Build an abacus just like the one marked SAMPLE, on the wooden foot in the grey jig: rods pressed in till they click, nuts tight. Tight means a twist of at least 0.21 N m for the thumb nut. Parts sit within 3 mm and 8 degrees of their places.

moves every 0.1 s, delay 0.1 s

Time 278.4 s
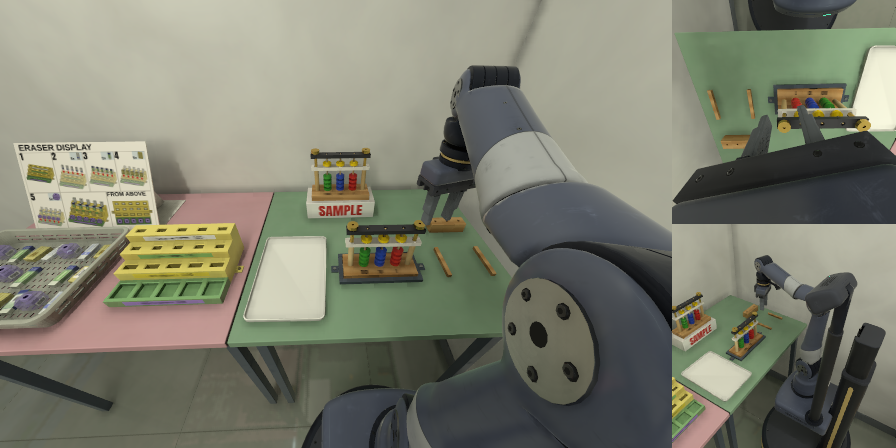C540 R554576343500600500405500470040e537529260

done
